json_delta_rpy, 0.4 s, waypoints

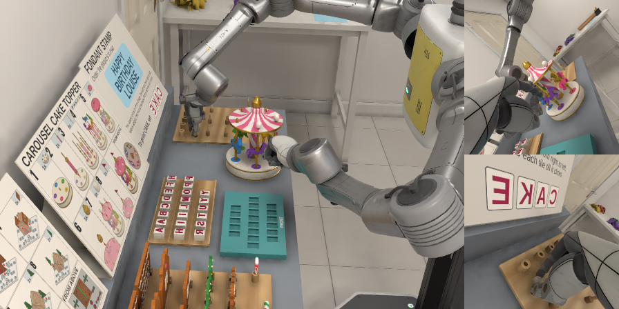R 705 -226 925, 0 0 -100, 42 -91 0, 2, tips 16 37 135, 17 64 136, 7 47 79, -11 43 71. L 472 117 1009, 30 -34 -89, -28 86 -42, 0, tips 27 -85 102, 31 -119 131, 5 -44 70, -10 -41 63. Base. Camera 559 1314 1768, 1 -86 -51, -100 -3 3

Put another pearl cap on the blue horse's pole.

{"right": {"position": {"x": 0.6, "y": 0.4, "z": 15.6}, "rotation": {"roll": 0.1, "pitch": 0.1, "yaw": 0.0}, "grip": 0.00, "thumb": {"thumb_x": 1.0, "thumb_y": 10.0, "thumb_z": -2.5}, "index": {"index_x": 1.0, "index_y": -11.0, "index_z": -3.0}, "middle": {"middle_x": 0.0, "middle_y": 0.5, "middle_z": -5.6}, "ring": {"ring_x": 0.0, "ring_y": 0.1, "ring_z": -4.7}}, "left": {"position": {"x": 0.3, "y": 0.0, "z": 0.0}, "thumb": {"thumb_x": 0.2, "thumb_y": 0.2, "thumb_z": 0.3}, "index": {"index_x": 0.1, "index_y": 0.2, "index_z": 0.3}, "middle": {"middle_x": 0.1, "middle_y": 0.1, "middle_z": -0.5}, "ring": {"ring_x": 0.0, "ring_y": -0.1, "ring_z": 0.0}}, "base": {"forward": -0.1, "left": 0.1, "turn_left": 0.0}}
